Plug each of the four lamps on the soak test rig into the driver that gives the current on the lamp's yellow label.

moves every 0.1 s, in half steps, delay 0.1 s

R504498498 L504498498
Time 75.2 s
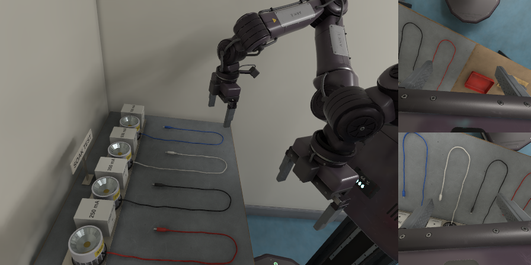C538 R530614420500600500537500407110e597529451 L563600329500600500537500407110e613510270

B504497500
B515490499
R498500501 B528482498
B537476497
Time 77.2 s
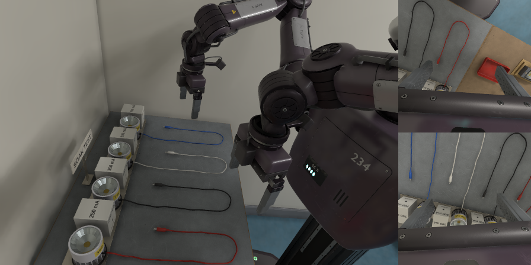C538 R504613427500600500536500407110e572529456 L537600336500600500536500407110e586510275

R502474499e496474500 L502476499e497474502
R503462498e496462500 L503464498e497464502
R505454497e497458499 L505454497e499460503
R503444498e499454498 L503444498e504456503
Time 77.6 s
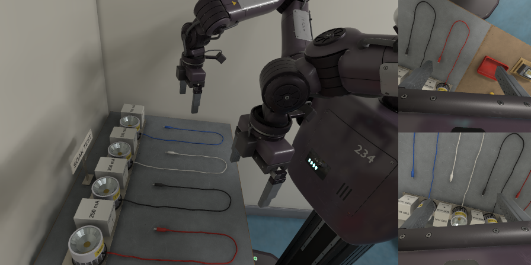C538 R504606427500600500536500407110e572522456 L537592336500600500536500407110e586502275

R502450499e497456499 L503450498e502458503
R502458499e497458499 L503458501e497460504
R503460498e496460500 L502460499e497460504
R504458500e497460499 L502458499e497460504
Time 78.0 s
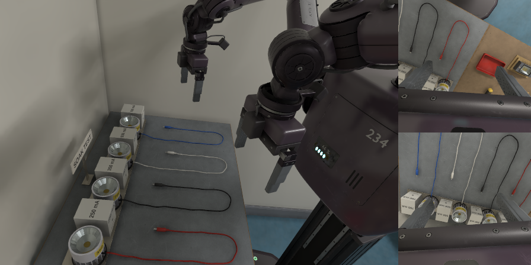C538 R504596427500600500536500407110e572512456 L536582336500600500536500407110e586493276

R503460498e496460500 L503462498e497460502
R503458498e496460500 L506458499e497460502
R503456498e497458499 L503456498e499460503
R503460498e496460500 L503462498e497462504
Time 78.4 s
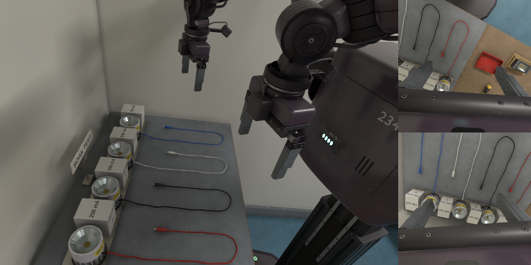C538 R504586427500600500536500407110e572503456 L537573336500600500536500407110e587484275

R503460498e496460500 L503462498e497460504
R502458499e496460500 L502458499e497460502
R503460501e496460500 L502460499e495460503
R504458500e496460500 L504460500e497460502
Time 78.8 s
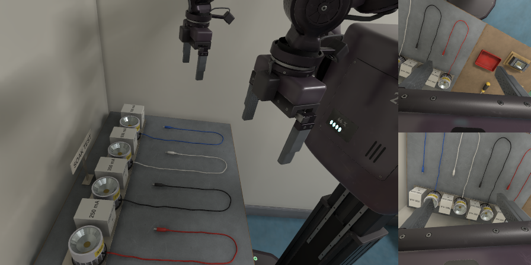C538 R504578427500600500536500407110e572494456 L536565336500600500536500407110e586475275

R503460498e496460500 L503460498e497460502
R503468498e494462501 L503468498e492462502
R503480498e492474502 L503482498e492474502
L503494498
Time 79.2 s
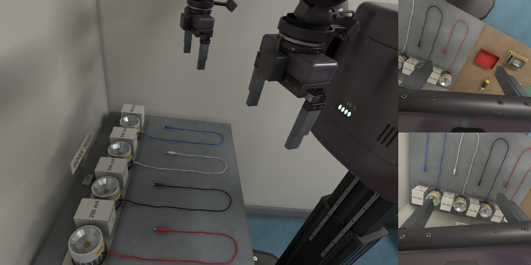C538 R504571427500600500536500407110e572487456 L537558336500600500536500407110e585467275

L503498498
hold
hold
hold
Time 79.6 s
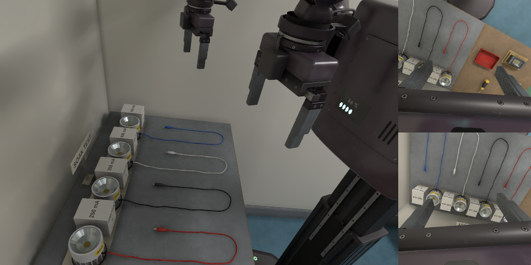C538 R504571427500600500536500407110e572487457 L536558336500600500536500407110e586467275

R497520499500502512460
R490546499499502523460
R485564497499504530460
R482572496499506535500
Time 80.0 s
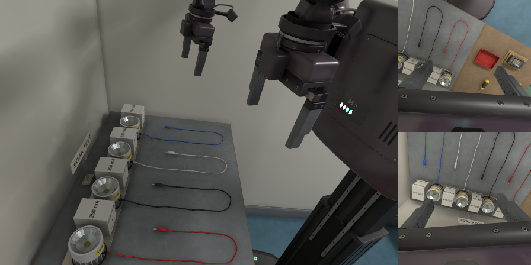C538 R502578427489599499534503406103e574491459 L536558336500600500536500407110e586467275

R479578496497506536460
R478580494497506536460
R477586492497508536460
R479592491495508537464
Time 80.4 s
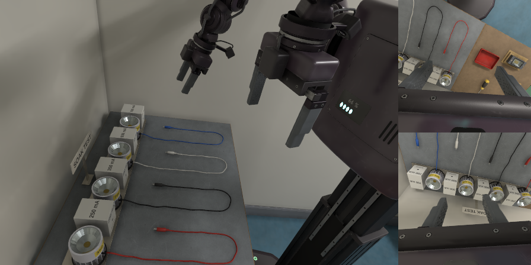C538 R496599426461592499527510404047e577500465 L537558336500600500536500407110e586467275

R480596484495510532500
R483596477494510526500
R486594462495510519500
R489588447493510513500
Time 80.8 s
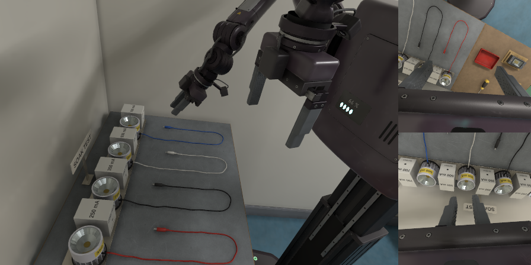C538 R491620421443582498517510402026e565512469 L537558336500600500536500407110e586467275

R492576429494510506500
R498562414495510498500
R501548403494510494500
R505536397494508490500
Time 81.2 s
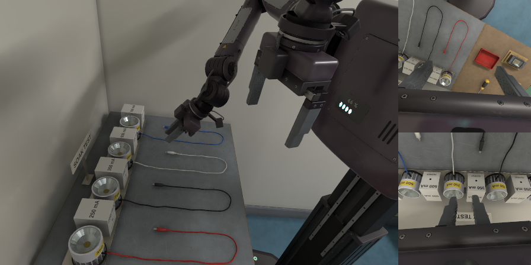C538 R490635403443582499510505401026e548534468 L536558336500600500536500407110e586467275

R507528393495508482500
R507524393496508477500
R507522393497508474500
R513522395497508470500
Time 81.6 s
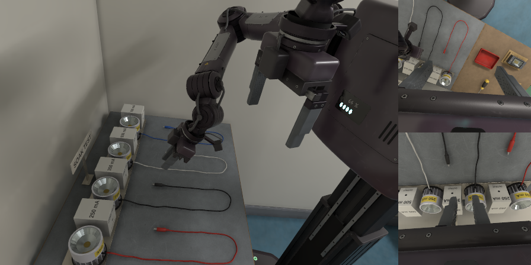C538 R490641379456590499504500400026e530557454 L536558336500600500536500407110e586467275

R513520396499506466500e428570387
R515518403501504465500e432540387
R515516421502502471500e446514407
R512510443502500478500e463500434
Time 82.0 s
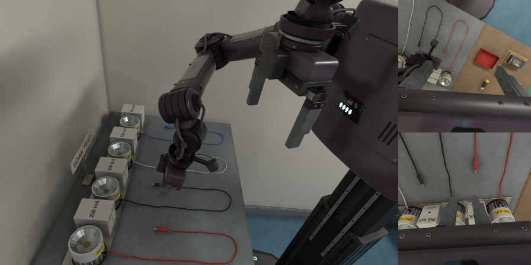C538 R492645359479598500501500400026e516567431 L536558336500600500536500407110e586467275

R507504471e481496465
R505500493
hold
hold
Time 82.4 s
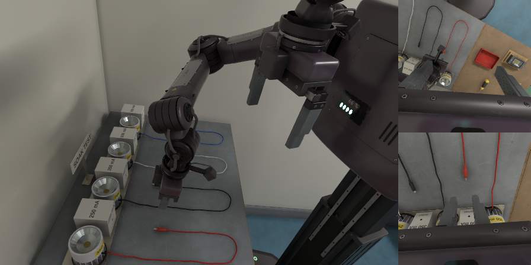C538 R493646355484599500501500400026e514566427 L537558336500600500536500407110e585467276

hold
hold
hold
R503496498
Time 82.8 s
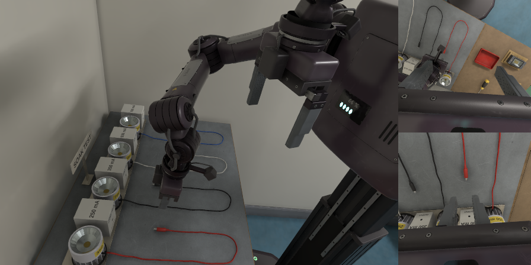C538 R493646355484599500501500400026e514566427 L536558336500600500536500407110e585467276

R503496498
hold
hold
hold
R503520498e498500497
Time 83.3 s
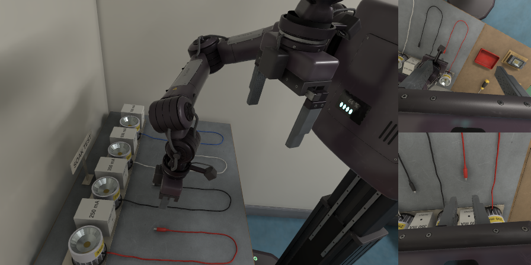C538 R493646355484599500501500400026e514566427 L537558336500600500536500407110e585467276

R503542496e501508493
R503558496e505518493
R505566497499500498500e509522491
R504570495
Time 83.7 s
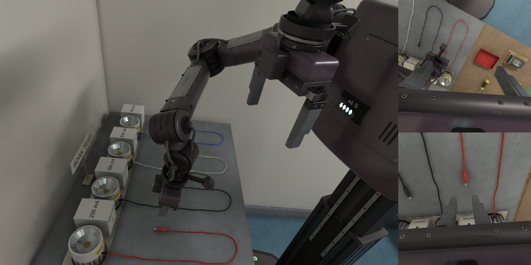C538 R493658354485599500501500400026e515569425 L536558336500600500536500407110e586467276

R503572496
R503570496
R503566498
R503556498
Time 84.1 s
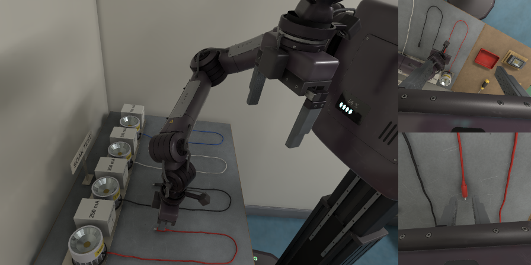C538 R493674354485599500501500400026e518575422 L536558336500600500536500407110e586467276

R503542498
R502522499
hold
hold
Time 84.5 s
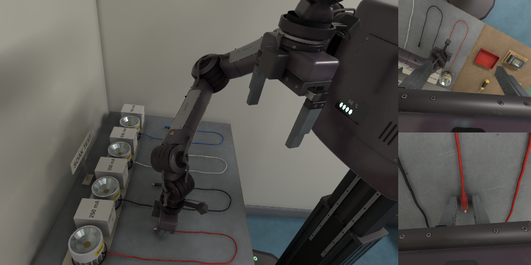C538 R493680354485599500501500400026e519577421 L536558336500600500536500407110e586467276

hold
hold
R503498498500500500474
hold
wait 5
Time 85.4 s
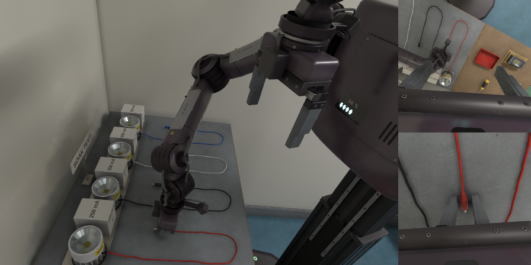C538 R494680354485599499501500400011e519577421 L536558336500600500536500407110e586467276

hold
R501494502
R498480508
R491464517e491478517
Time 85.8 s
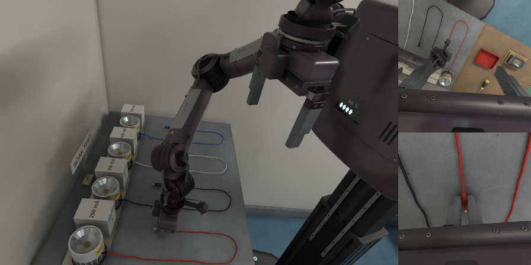C538 R493679354485599499501500400011e519577421 L536558336500600500536500407110e586467276

R485452536
R479450557
R474462574
R473478584
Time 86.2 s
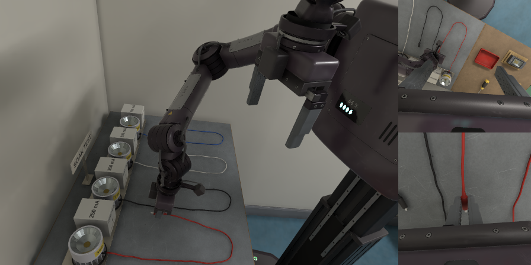C538 R488669366485599499501500400011e519569432 L536558336500600500536500407110e586467276

R473492588
R473498591
R468500586e514470538
R460502580
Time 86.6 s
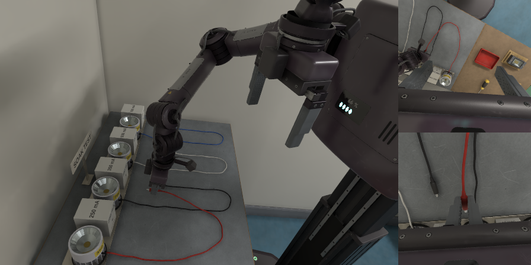C538 R482668386485599499501499400011e523562444 L537558336500600500536500407110e586467275

R445508562503500501500
R436510542
R441506521
R456502508
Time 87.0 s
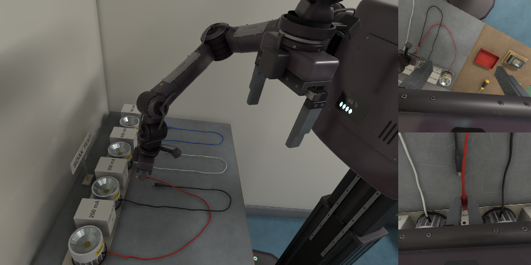C538 R468670396485599500501500400011e522562443 L536558336500600500536500407110e586467275

R478498501
hold
hold
hold
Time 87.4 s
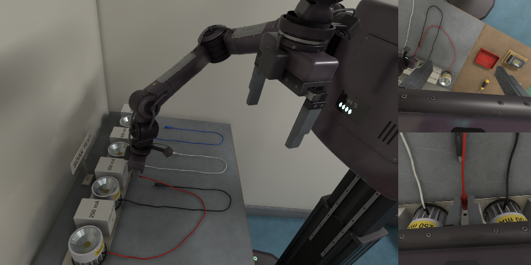C538 R465670396485599500501501400011e521562442 L537558336500600500536500407110e586467275

hold
hold
R497500499
R491500500
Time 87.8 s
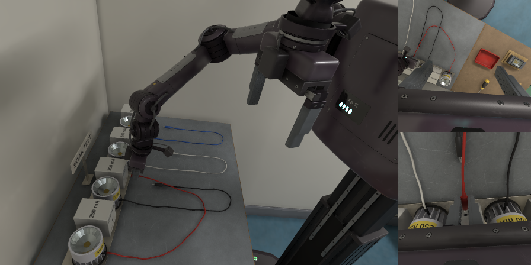C538 R465671396485599500501501400011e521562441 L536558336500600500536500407110e586467275

R487498501
R484498500
R478498498
R474500498
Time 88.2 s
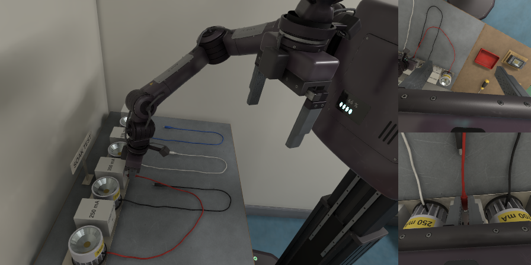C538 R462671397486599500501501400011e520563439 L537558336500600500536500407110e586467275

R477500499498502501500
hold
hold
hold
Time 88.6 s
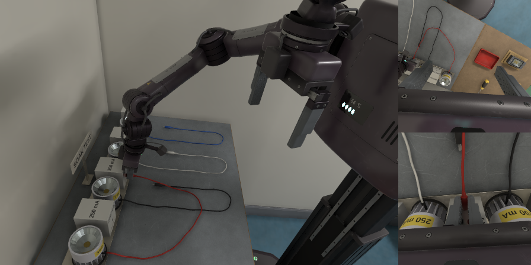C538 R461671397487599500501500400011e519564437 L537558336500600500536500407110e585467276

R496500500
R504500500
R506500499
hold
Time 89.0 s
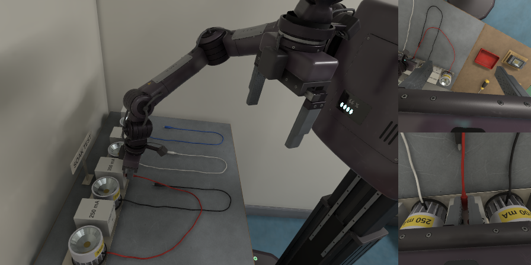C538 R461671397485599500501500400011e520563439 L536558336500600500536500407110e585467276

hold
R504500500500500500515
hold
hold
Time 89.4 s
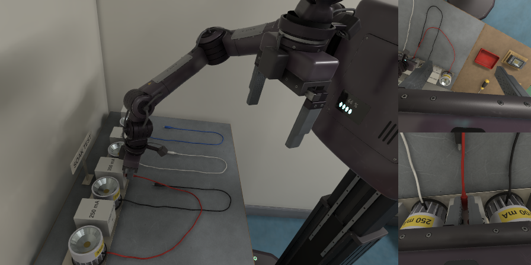C538 R461671397485599500501500400011e520563439 L536558336500600500536500407110e586467275

hold
hold
R503496498
hold
hold
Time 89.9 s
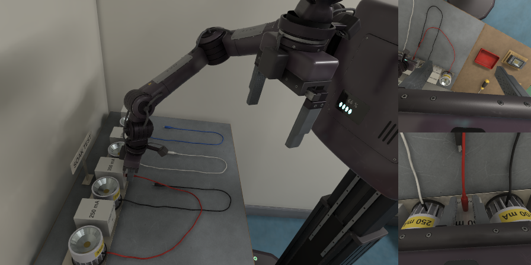C538 R461671397485599500501500400026e520563439 L537558336500600500536500407110e586467275

hold
hold
hold
R503498501
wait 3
R518480504
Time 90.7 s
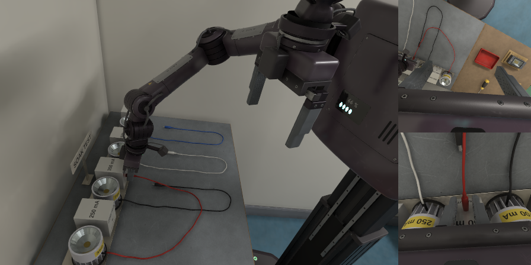C538 R461671397485599500501500400026e520563439 L537558336500600500536500407110e586467275

R536462512
R553460537501500502500
R563466561e539454563
R562478580
